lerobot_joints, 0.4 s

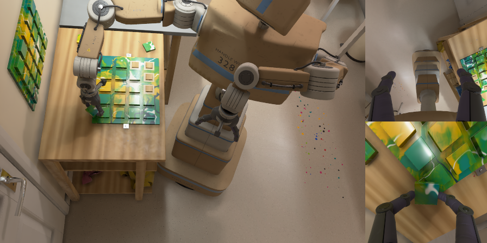R joints 96 64 -118 85 -67 3 37, 363 -510 57, 1 -1 -100, 28 96 -1, 45, tips 0 -30 146, 0 31 146. L joints 131 -12 -108 81 -70 43 -86, 346 -3 295, 0 0 -100, 0 -100 0, 126, tips 0 75 146, 0 -74 147. Torso joints 525. Base. Camera 892 -63 1328, -45 -6 -89, -38 92 14
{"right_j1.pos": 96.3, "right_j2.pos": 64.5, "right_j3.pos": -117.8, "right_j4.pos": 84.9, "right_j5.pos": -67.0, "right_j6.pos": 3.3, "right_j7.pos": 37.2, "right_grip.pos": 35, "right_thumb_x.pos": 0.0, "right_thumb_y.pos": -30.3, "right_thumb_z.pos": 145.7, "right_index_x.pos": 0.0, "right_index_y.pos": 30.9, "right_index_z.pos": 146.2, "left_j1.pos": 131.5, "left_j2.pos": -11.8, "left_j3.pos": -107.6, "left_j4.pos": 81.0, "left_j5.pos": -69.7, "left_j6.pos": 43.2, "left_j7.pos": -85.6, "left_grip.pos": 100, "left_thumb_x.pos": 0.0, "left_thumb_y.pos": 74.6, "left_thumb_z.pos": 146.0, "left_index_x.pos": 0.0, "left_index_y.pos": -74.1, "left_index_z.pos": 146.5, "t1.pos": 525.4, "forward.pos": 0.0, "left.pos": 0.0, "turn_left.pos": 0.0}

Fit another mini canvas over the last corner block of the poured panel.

{"right_j1.pos": 99.1, "right_j2.pos": 76.1, "right_j3.pos": -119.6, "right_j4.pos": 109.2, "right_j5.pos": -69.2, "right_j6.pos": -5.5, "right_j7.pos": 2.1, "right_grip.pos": 24, "right_thumb_x.pos": 0.0, "right_thumb_y.pos": -17.9, "right_thumb_z.pos": 142.8, "right_index_x.pos": 0.0, "right_index_y.pos": 15.2, "right_index_z.pos": 142.5, "left_j1.pos": 131.5, "left_j2.pos": -11.8, "left_j3.pos": -107.6, "left_j4.pos": 81.0, "left_j5.pos": -69.7, "left_j6.pos": 43.2, "left_j7.pos": -85.6, "left_grip.pos": 100, "left_thumb_x.pos": 0.0, "left_thumb_y.pos": 74.6, "left_thumb_z.pos": 146.0, "left_index_x.pos": 0.0, "left_index_y.pos": -74.1, "left_index_z.pos": 146.5, "t1.pos": 525.4, "forward.pos": 0.0, "left.pos": 0.0, "turn_left.pos": 0.0}
